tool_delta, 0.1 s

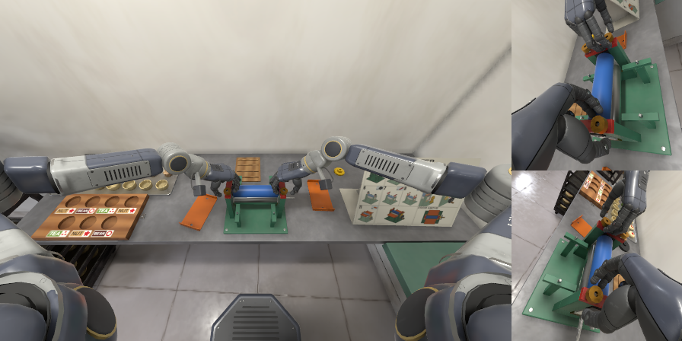R 106 511 358, -1 100 0, -98 -1 18, 40, tips 15 19 124, 24 74 125, 6 74 125, -10 40 66, -21 39 60. L -105 513 357, -1 100 0, -87 -1 -49, 40, tips 15 -20 124, 24 -75 125, 7 -75 125, -10 -40 66, -22 -39 60. Base. Head 0 48. Camera 1532, 0 75 67, 100 0 0

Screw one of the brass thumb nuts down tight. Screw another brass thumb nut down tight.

R500501500500500474499t500500500i500500500m500500500r500500499l500500500 L501499500500500474501t500500500i500500500m500501501r500500500l500500500 B500500500
